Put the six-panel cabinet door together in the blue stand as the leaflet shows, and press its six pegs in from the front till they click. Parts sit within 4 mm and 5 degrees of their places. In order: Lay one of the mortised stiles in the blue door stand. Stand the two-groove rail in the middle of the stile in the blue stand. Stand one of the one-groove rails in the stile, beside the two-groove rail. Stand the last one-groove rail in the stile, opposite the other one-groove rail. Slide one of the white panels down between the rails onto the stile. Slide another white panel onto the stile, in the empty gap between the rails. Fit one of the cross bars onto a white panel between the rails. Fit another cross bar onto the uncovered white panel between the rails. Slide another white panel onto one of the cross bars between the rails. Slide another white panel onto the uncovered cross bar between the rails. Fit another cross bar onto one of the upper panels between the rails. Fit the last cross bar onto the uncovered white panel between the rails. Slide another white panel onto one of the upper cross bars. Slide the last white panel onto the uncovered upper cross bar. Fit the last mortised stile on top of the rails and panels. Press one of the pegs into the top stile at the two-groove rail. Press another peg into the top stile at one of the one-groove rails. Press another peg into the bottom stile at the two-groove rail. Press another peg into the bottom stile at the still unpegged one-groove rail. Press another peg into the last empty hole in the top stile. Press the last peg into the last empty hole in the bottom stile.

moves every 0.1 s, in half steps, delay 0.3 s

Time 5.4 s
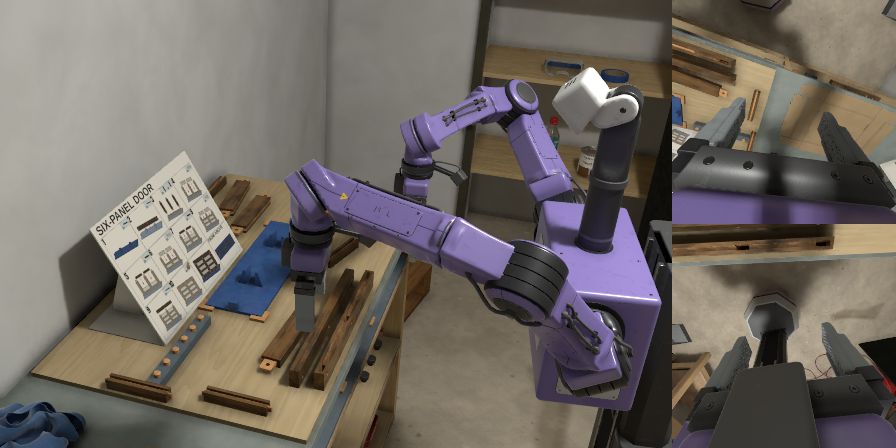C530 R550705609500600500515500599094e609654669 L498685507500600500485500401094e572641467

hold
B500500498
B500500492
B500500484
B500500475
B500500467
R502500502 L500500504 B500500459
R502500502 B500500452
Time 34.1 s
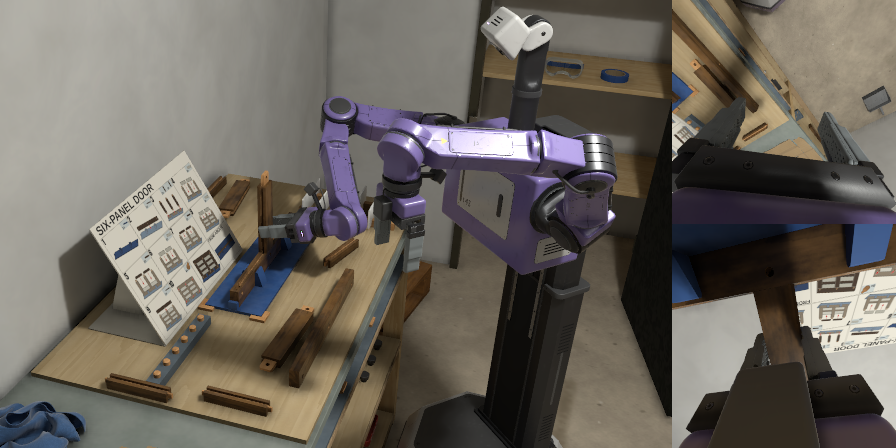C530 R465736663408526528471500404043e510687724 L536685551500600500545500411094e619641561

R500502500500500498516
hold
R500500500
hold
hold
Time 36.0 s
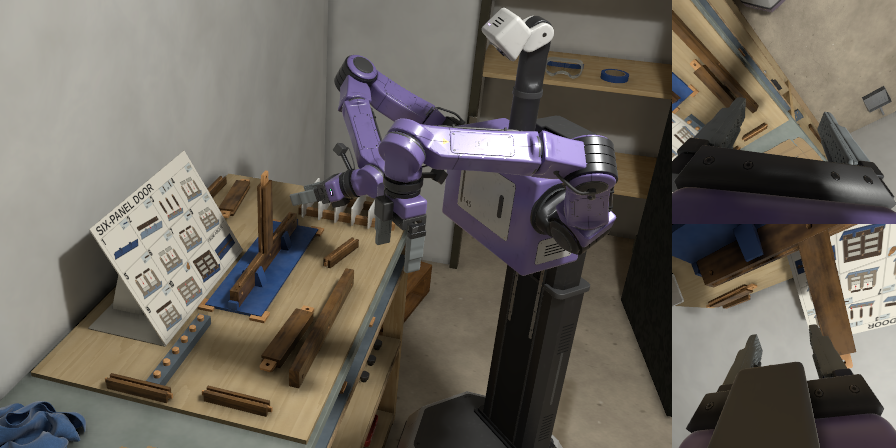C530 R486719678418544536454487412063e521662735 L536685551500600500545500411094e619641561

R444512630470552478500
R438520629473552477500
R434526625475554477500
R433532621478554479500
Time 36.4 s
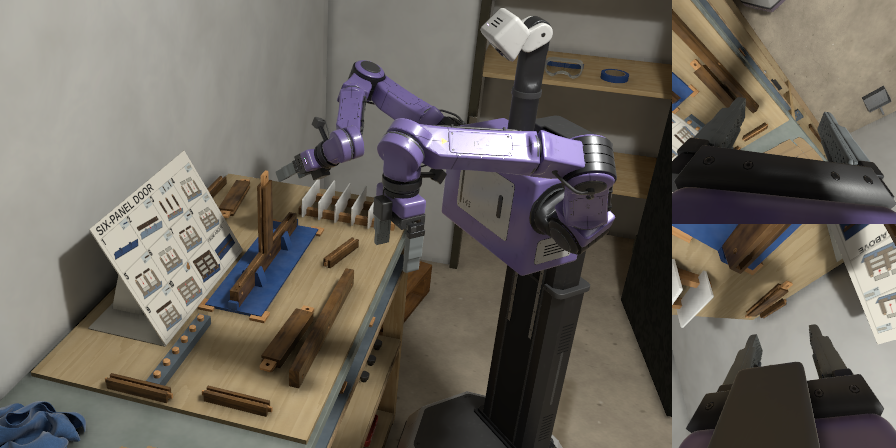C530 R477718703437563545431479431063e529674760 L536685551500600500545500411094e619641561

R431536617482554482500e494516499
R428542612486552482500e484506486
R426548608488552482500e468498468
R423556601490548483500
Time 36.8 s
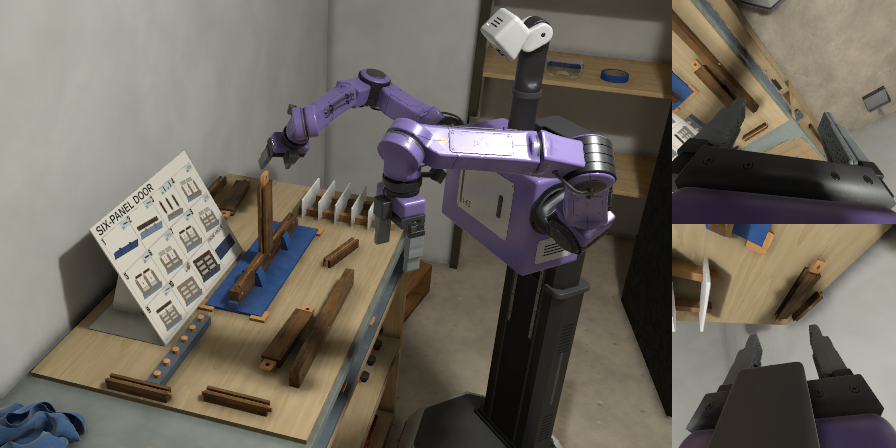C530 R466722725463578550410482461063e533681767 L536685551500600500545500411094e619641561

R422566593492546485500
R426580580495538487500
R432592564497530492500
R446592544498520496500
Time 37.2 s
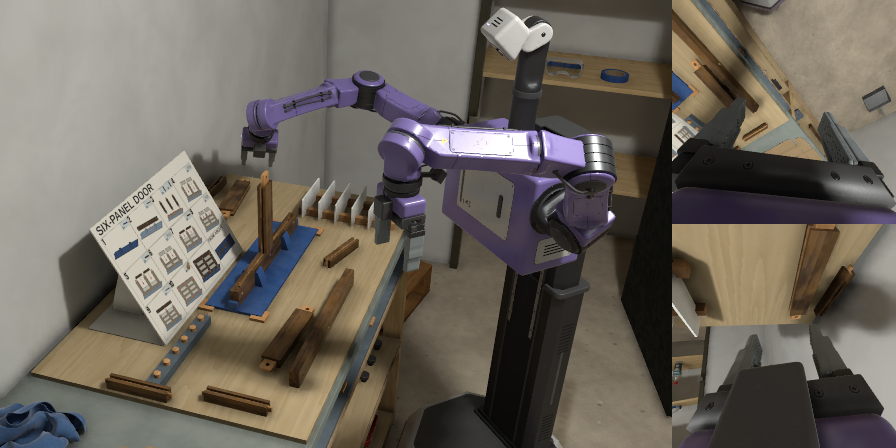C530 R452731745490585551401492494063e528681762 L536685551500600500545500411094e619641561

R467580524
R485556510
R495528505502500502500
hold
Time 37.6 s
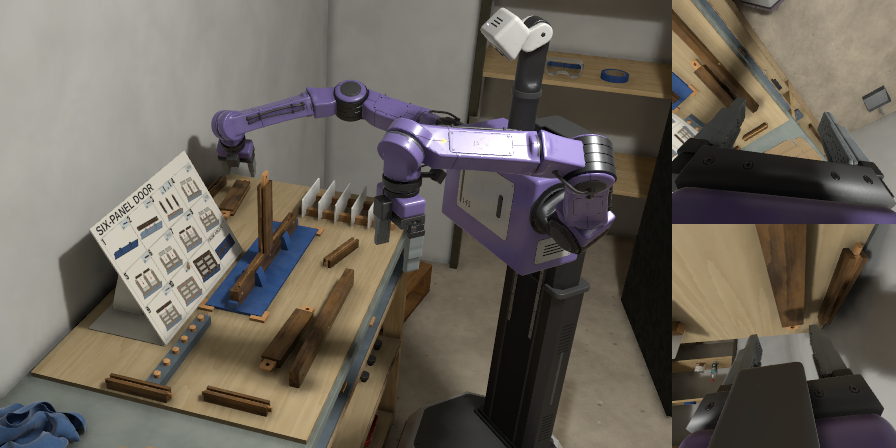C530 R440746757508587549401500515063e517685746 L536685551500600500545500411094e619641561

hold
R498500500
hold
hold
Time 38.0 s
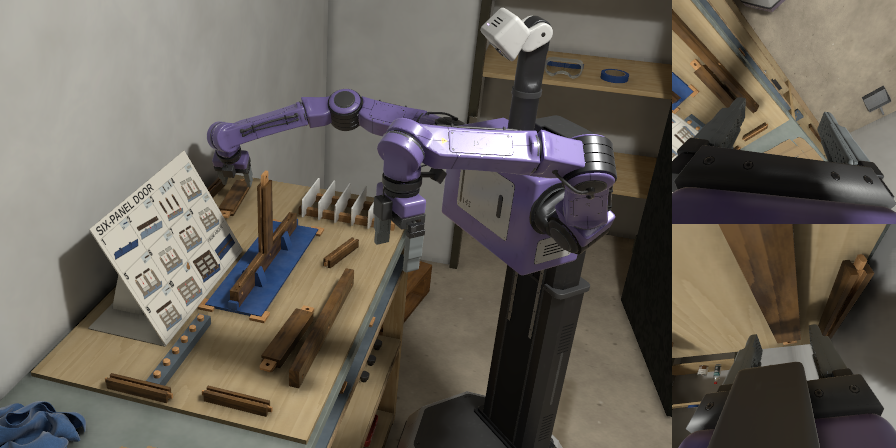C530 R438753759508587549401500517063e515688743 L536685551500600500545500411094e619641561

R500516500
R500532500
R500540500
R498536500
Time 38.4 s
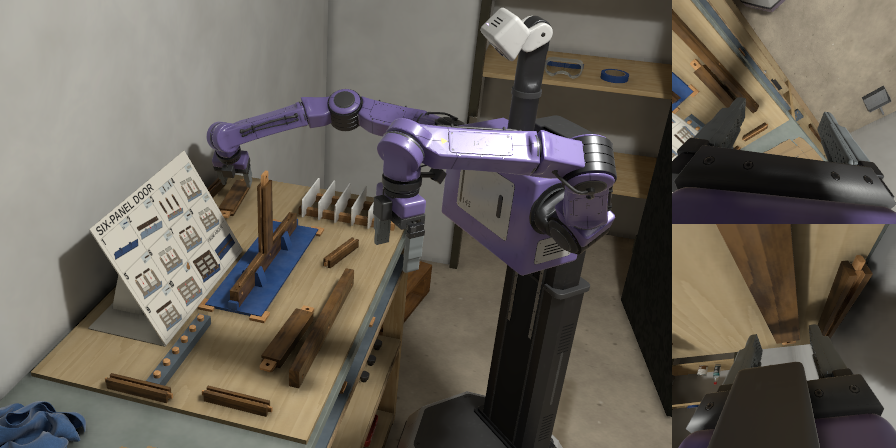C530 R438753758508587549401500516063e515688742 L536685551500600500545500411094e619641561

R498528500
R500522500
R502514500
hold
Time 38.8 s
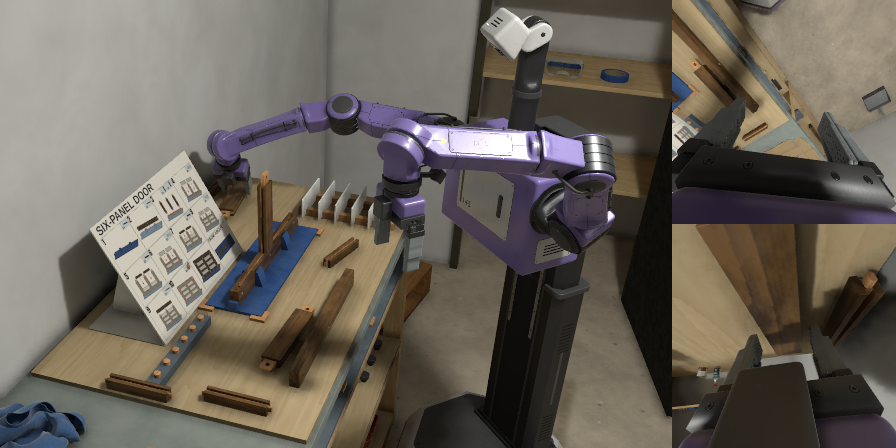C530 R438760759508587549401500517063e514691741 L536685551500600500545500411094e619641561

hold
R500498500498500500460
R500498500498500500460
R500498500500500500460
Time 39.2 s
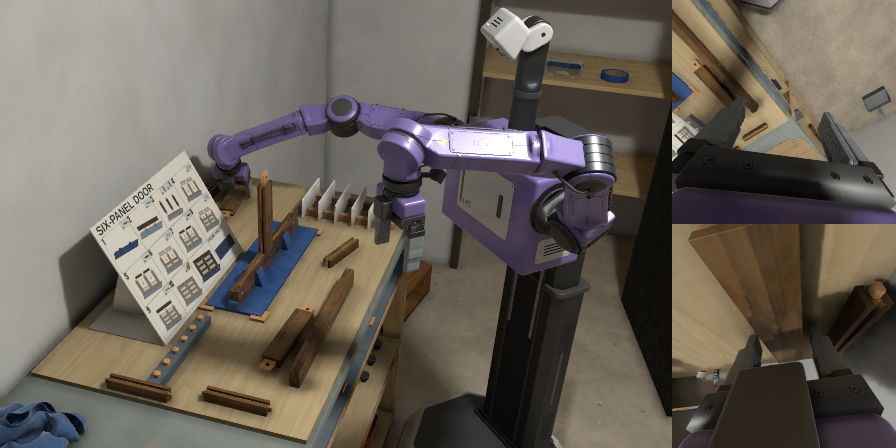C530 R438763759508587549401500516063e514692740 L536685551500600500545500411094e619641561

R500500500500500500490
R500496500500500500490
R500474500500500500490e503494508
R500448500e505484513
R500418500e508472515
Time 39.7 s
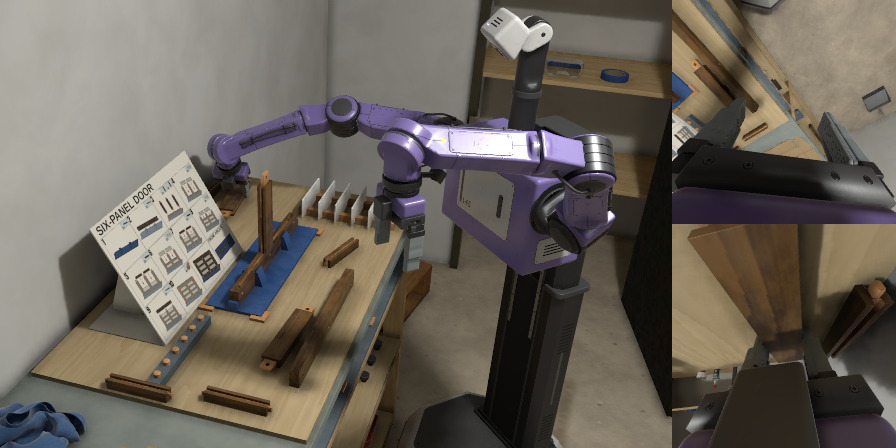C530 R438762759508587549401500516043e514692740 L536685551500600500545500411094e619641561

R502400500
R502384498
R502374500
R500370500
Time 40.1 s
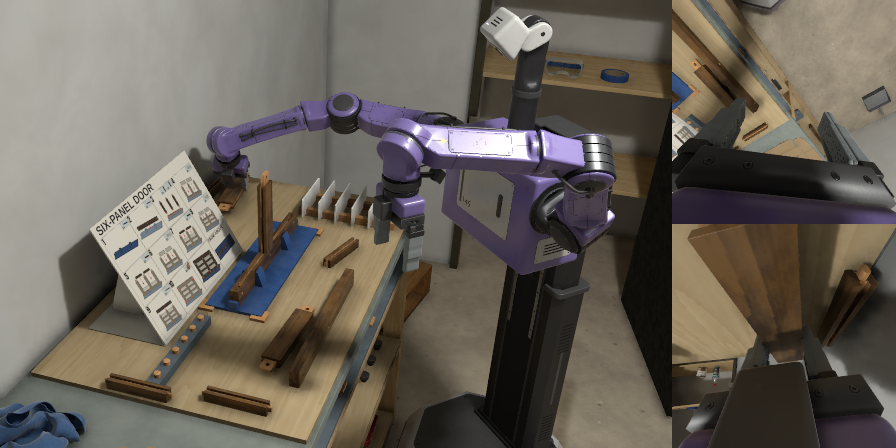C530 R437755759508587549401500516043e515690742 L536685551500600500545500411094e619641561

R500370500
R500372500
R502378500
R502400500
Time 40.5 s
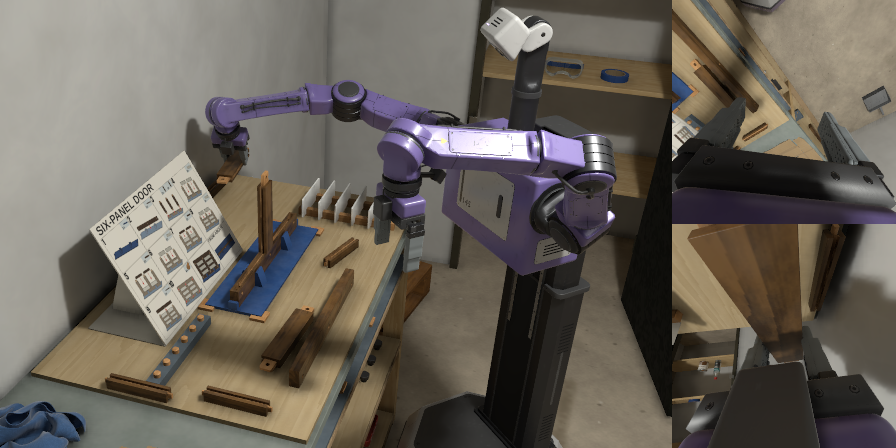C530 R438733759508587549401500516043e516681743 L536685551500600500545500411094e619641561

R502426500
R500460500
hold
hold
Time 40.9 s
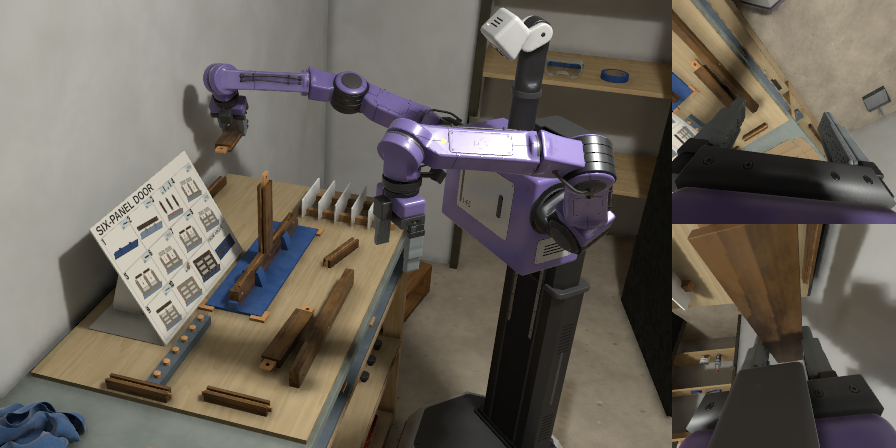C530 R438711759508587549401500516043e516674738 L536685551500600500545500411094e619641561

hold
hold
hold
R500490500e498498502 L500492500e500492500
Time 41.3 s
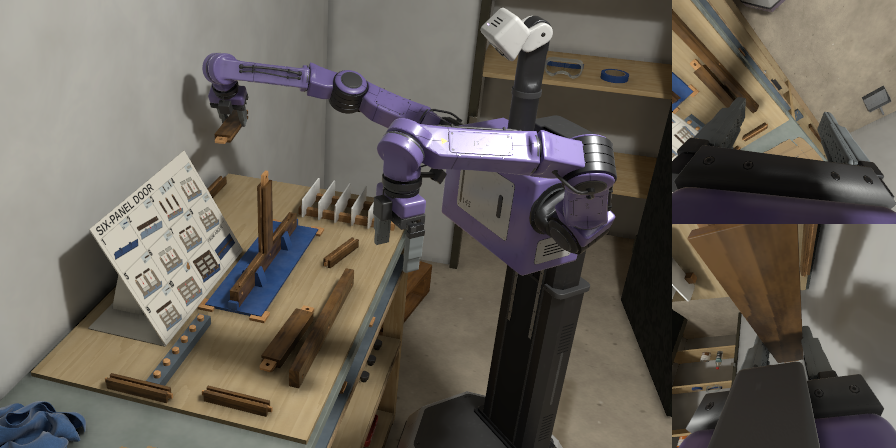C530 R438706759508587549401500516043e516673735 L536685551500600500545500411094e619641561

R500476500e498484502 L500478500e500478500
R500460500e500466502 L500460500e500460500
R502446500e500450498 L502446500e500450502
R502436500e499446494 L502436500e500446504
R502436498e499446494 L502438500e500446504
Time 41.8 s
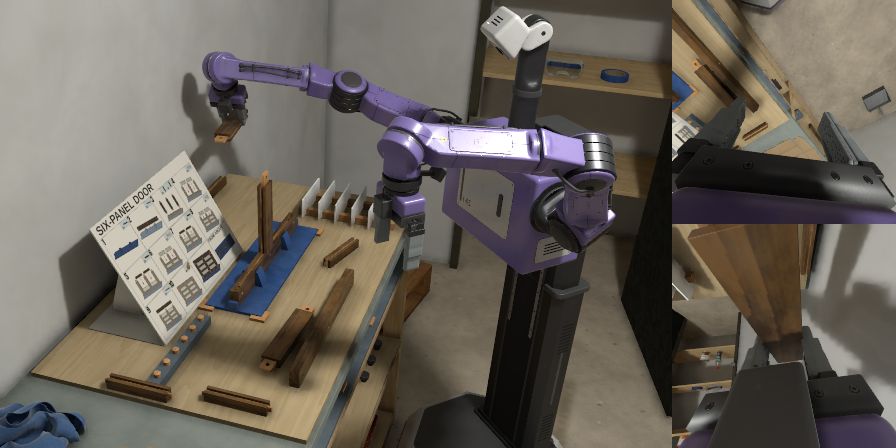C530 R437705758508587549401500516043e516672735 L536684551500600500545500411094e619640561

R500442498e498448496 L500444500e500448502
R500450500e500450500 L500450498e500450500
R500452500e500450500 L500452500e500450500
R500452500e500450500 L502452500e500452500
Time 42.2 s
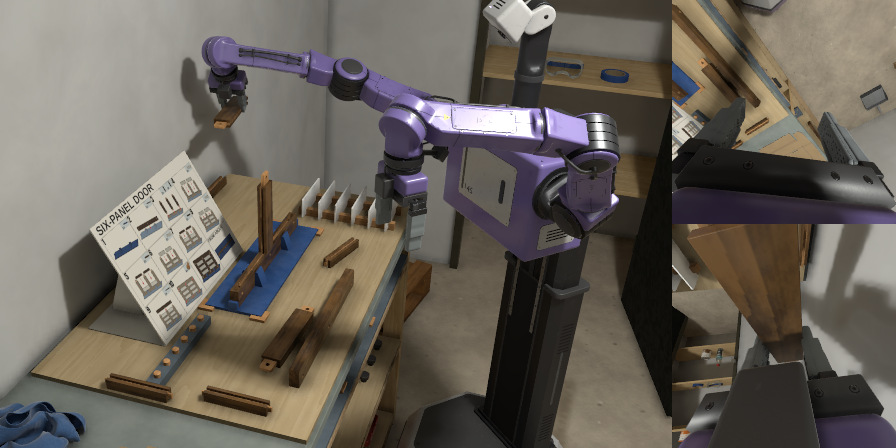C530 R438694759508587549401500516043e515663734 L536673551500600500545500411094e619630562

R500450500e500450500 L502452500e500452500
R502454500e502452504 L502456498e500452498
R502466498e501458510 L500468498e503458494
L500484500
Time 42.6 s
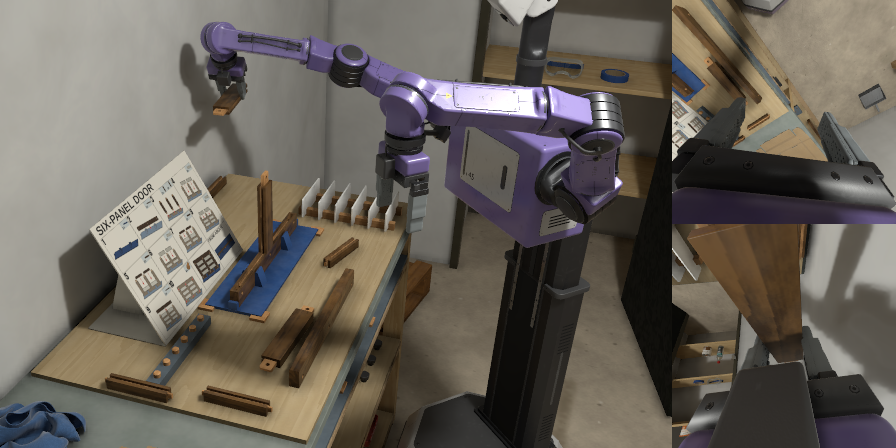C530 R437685759508587549401500516043e515654734 L536664551500600500545500411094e619621562

hold
R500500500
hold
hold
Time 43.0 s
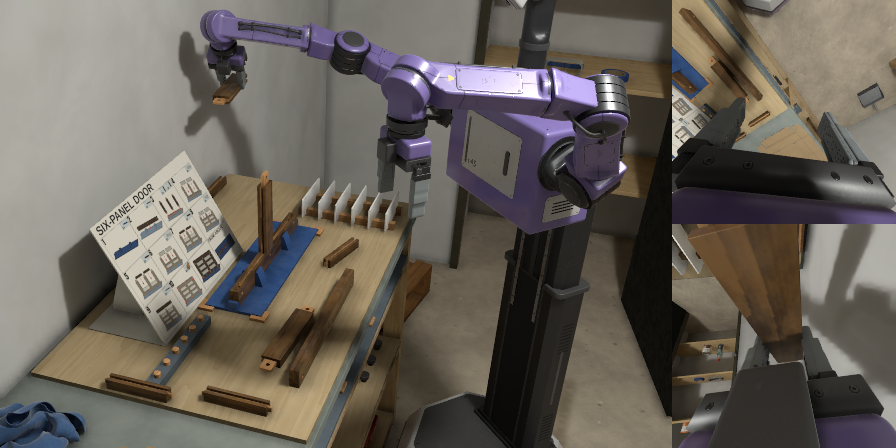C530 R438679758508587549401500516043e516646736 L536657551500600500545500411094e619613561

hold
hold
B500500494
R500498500 B500500483
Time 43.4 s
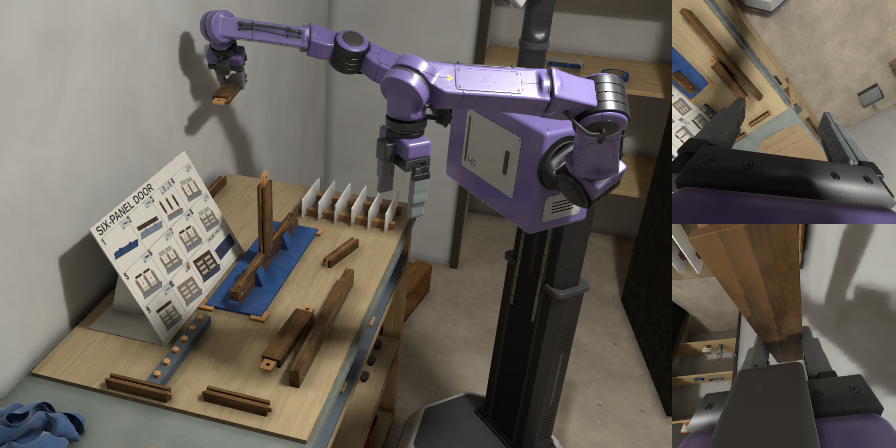C530 R438679759508587549401500516043e516646736 L536658551500600500545500411094e619614561

B500500469
R501500506 L500498504 B500500457
L497498506 B500500446
R503500506 B500500437
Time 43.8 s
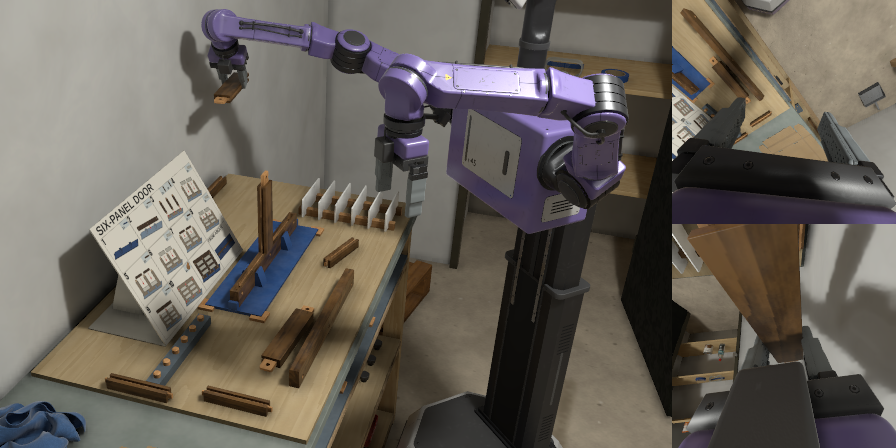C530 R439678761509587549402500518043e517646738 L534658552500600500544500410094e617614561

B500500430
R502498502 B500500424
L502500500 B500500420
L502498502 B500500418
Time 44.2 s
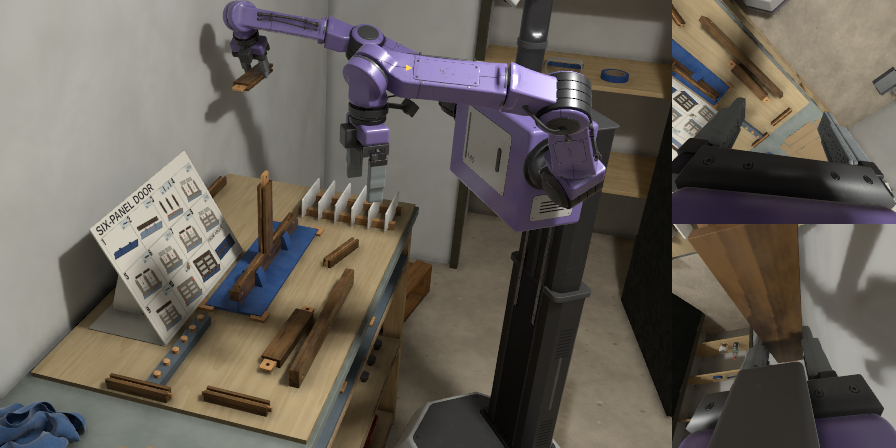C530 R455679788516587547405500532043e528646753 L518658567500600500530500405094e601614564

B500500418
R502498500 B500500419
B500500422
B500500428
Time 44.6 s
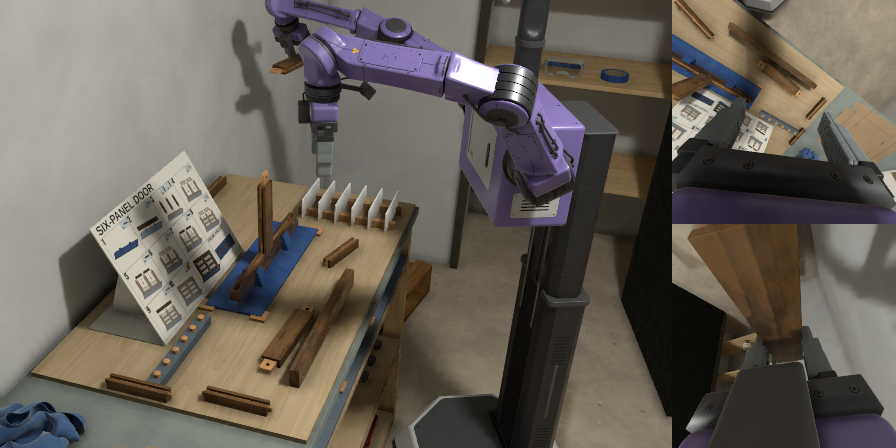C530 R486679823526587542415500552043e550646772 L498658594500600500508500400094e579614572

B500500436
R500498496 L500500496 B500500445
R498498496 B500500455
B500500467
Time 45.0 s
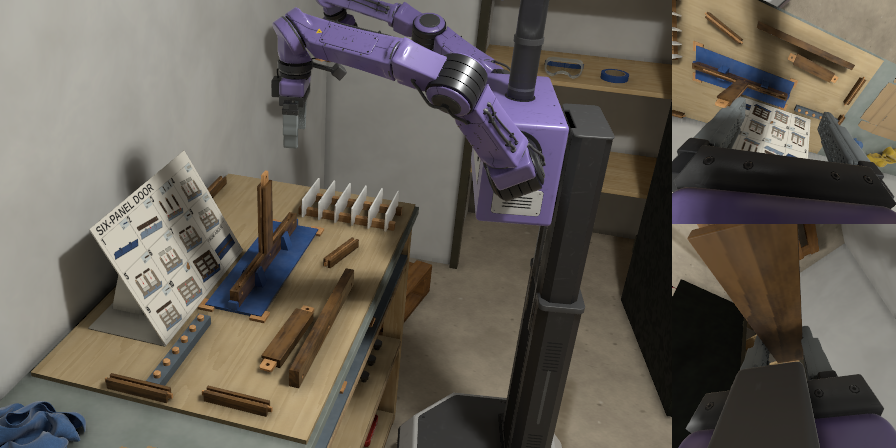C530 R524679850535587535429500570043e575646786 L485657624500600500486500401094e559614584

R497498496 L501500494 B500500479
hold
R495496495 L499502492
hold
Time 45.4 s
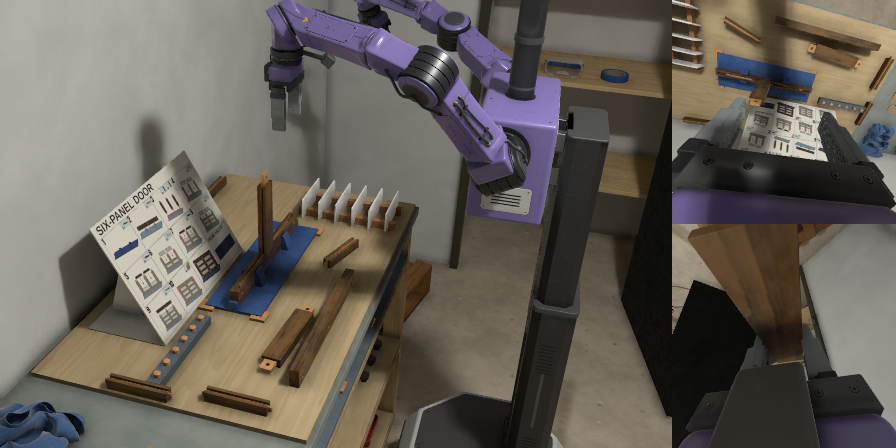C530 R550679862539587530439500579043e591646792 L481657643500600500473500404094e548614594

hold
hold
L502498502
hold
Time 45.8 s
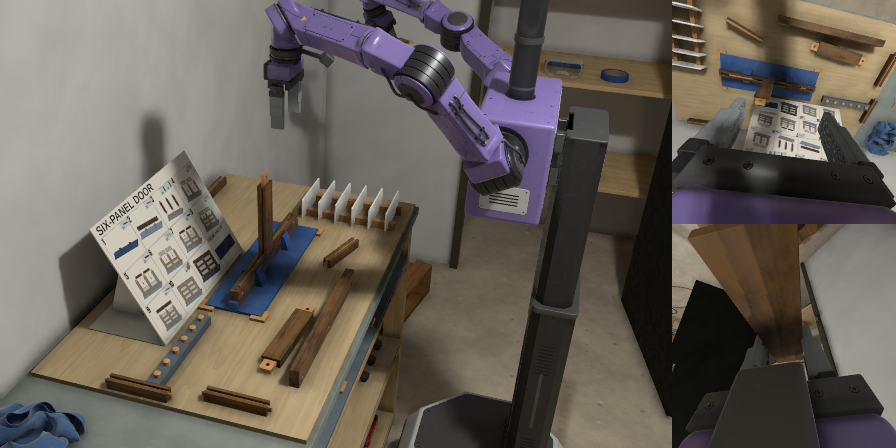C530 R552679863540587530440500580043e592646792 L480658645500600500471500404094e547614595

hold
hold
R489504473 L502522484502504500500
R476512445502502504500 L504548468504508498500
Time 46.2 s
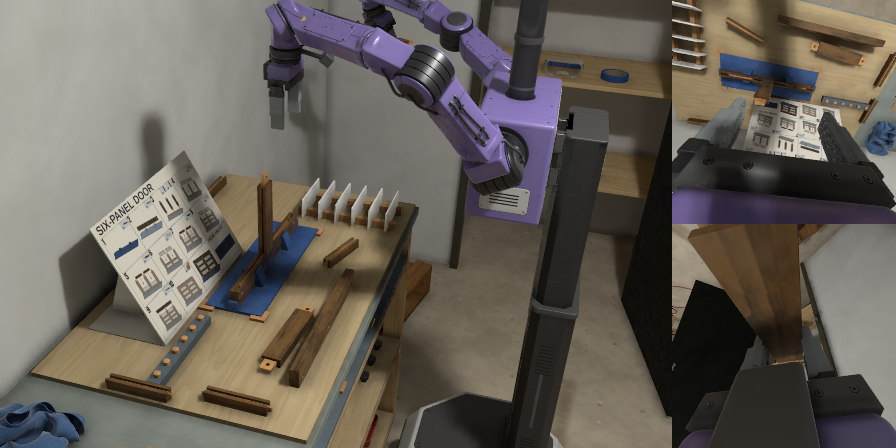C530 R552679863540587530440500580043e592646792 L480657645500600500471500404094e547614595

R461520409505504513500 L507580446510524497500
R451522385506508521500 L506598432519538494470
R443526368507510527500e555486515 L507610426527552495500e492588384
R440528366506512533500 L509614427531560496500e496604387
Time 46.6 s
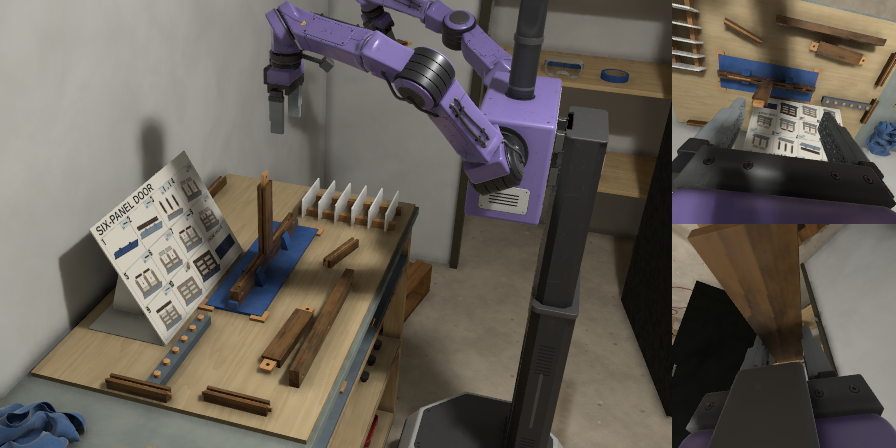C530 R550680859539587531440499580043e595645793 L481661643500600501469501405094e547615591

R438532367507514539500 L509614429534566500500e503614394
R437532371507516541500 L510612433536570502500e511616409
R437532371505516545500 L510610435539572507500
R437530369502516547500 L510612433541572511500
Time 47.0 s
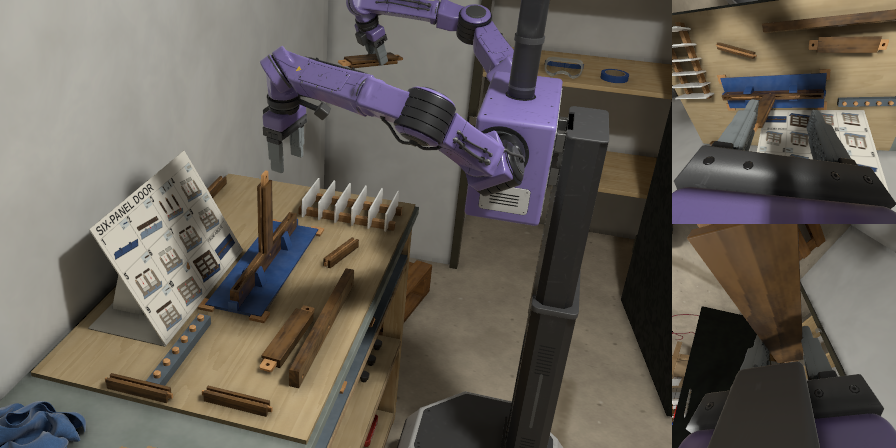C530 R540685837527590533445486583043e606642796 L482680630505599515444515419064e546629572

R436528367502516549500 L508612431544570515500
R436528367500518550500e496496498 L508612431544568517500
R436528367498518552500e488500497 L510612433546566522500
R435530369496518552500e480500496 L510612435545562524500
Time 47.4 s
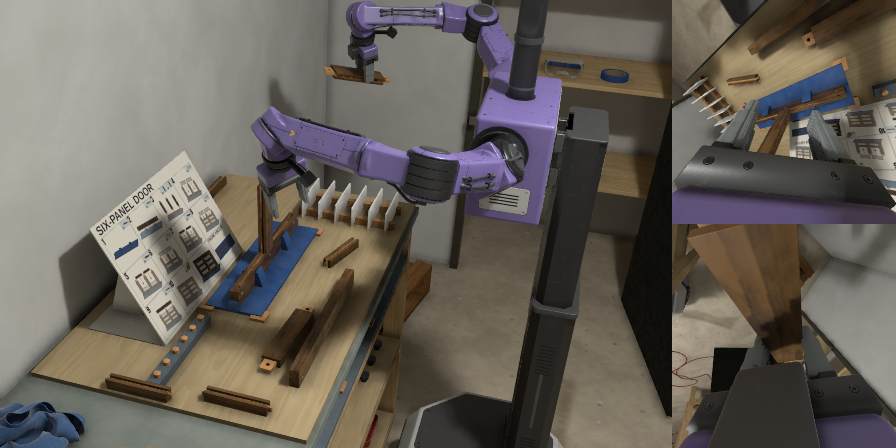C530 R529691814506593536460469586043e610641797 L484700618513593534414528457064e549649557

R435530369493516554500e469494488 L508614436543556525500
R436528367492516553500e460490483 L507614440539548525500
R436528367490516553500e452490478 L506616448534538522500
R436526367488514553500e441490471 L505614460526528519500
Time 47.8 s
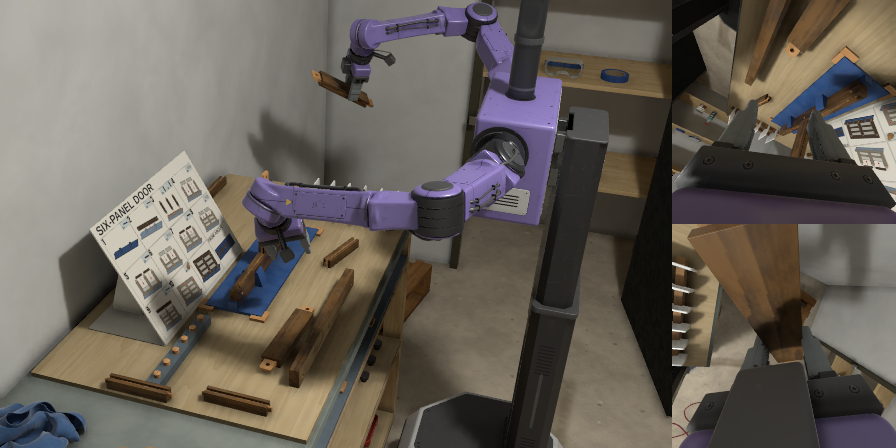C530 R518696790482591537481460590043e608641796 L486721606520582553402522504064e553662552

R436528367486514553500e432490464 L501596478516518514500
R438528366484512550500e423494454 L499572490
R438528366482510548500e414500445 L500538500
R440528366482508548500e411508437 L500516500
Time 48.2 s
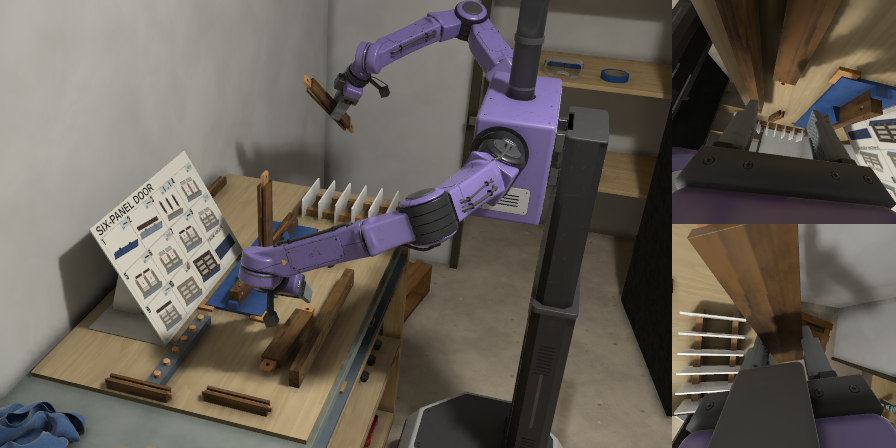C530 R506701767457583536504462592043e599638792 L487742596525572565405505532064e548666555

R440528366482506546500e408516428
R442530366481506542500e409528422
R442534366481504538500e411538417
R443542370482502534500e416548411
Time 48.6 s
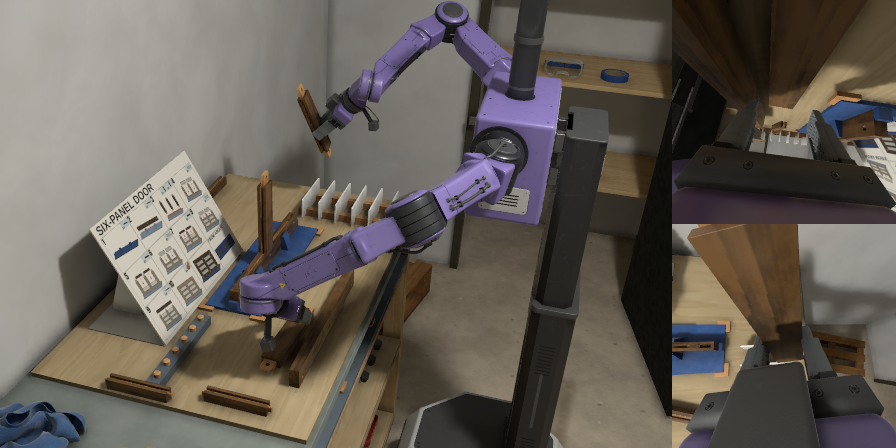C530 R495706743437570533521475595043e584638782 L487752595525570566407500536064e544669558

R450558383486500529500e424558410
R459568402489500523500e437566420
R476570435492500515500
R486560462
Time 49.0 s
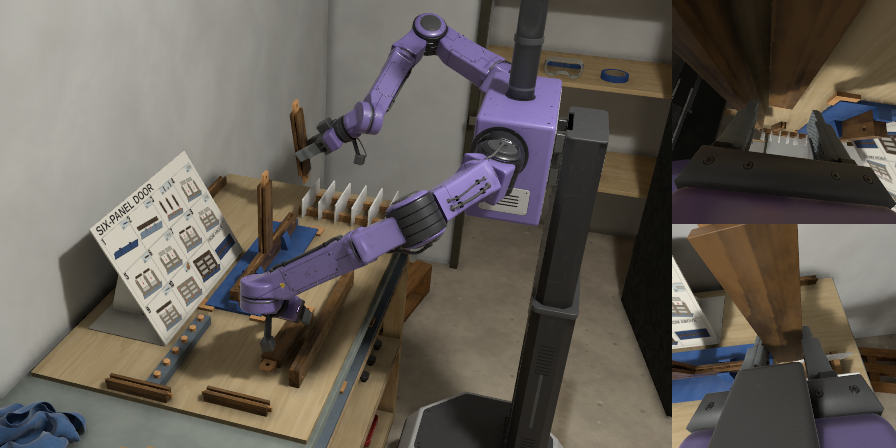C530 R485713720423557528529492595043e568644767 L487752595525571566407500535064e545669557

R496538485
hold
hold
hold
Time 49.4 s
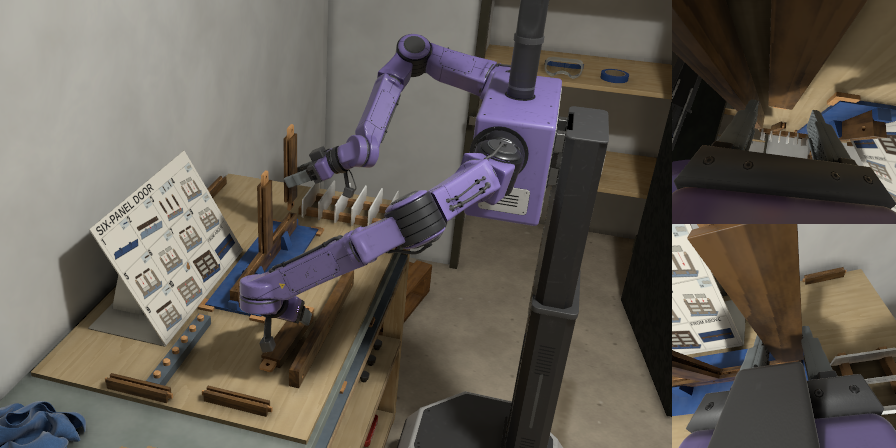C530 R479725706417550526530500595043e559654755 L487752595525571566407500536064e544669558

hold
hold
hold
R502500502
hold
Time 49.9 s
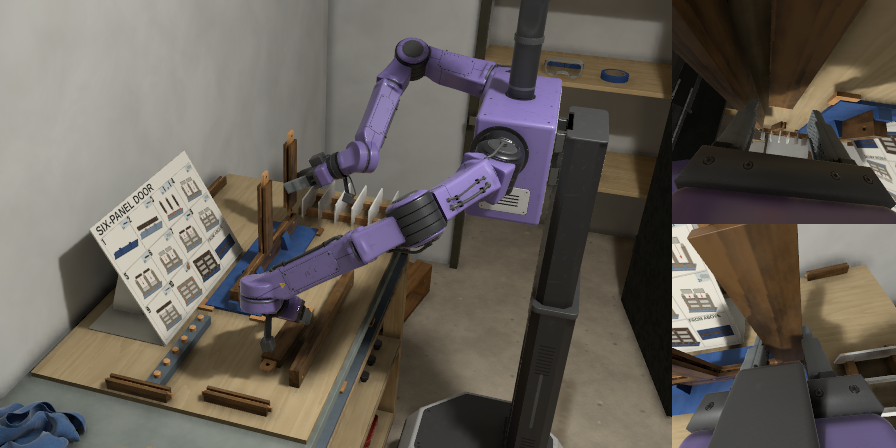C530 R479727705417550526530500596043e558656754 L487752595525571566407500536064e544669558

L502500500
hold
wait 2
R500506502
R500512502
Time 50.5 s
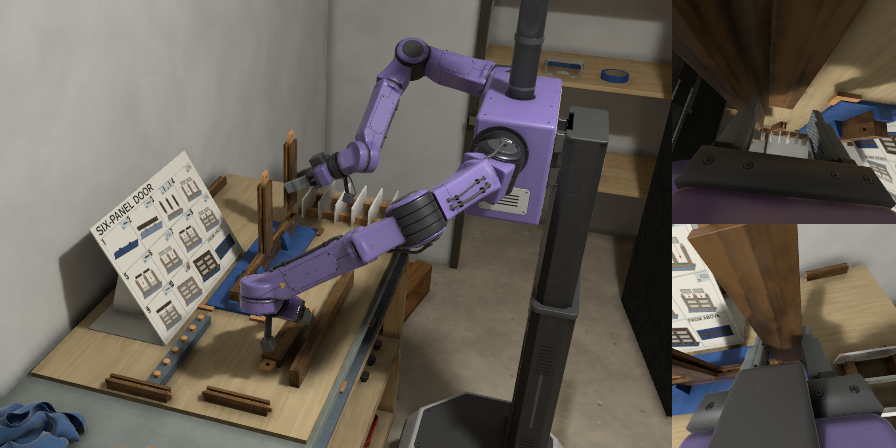C530 R479727706417550526530500596043e558656754 L487752595525571566407500536064e545669558

R500516502
R502514500
R502514500
R502514500500498500500
R500520500
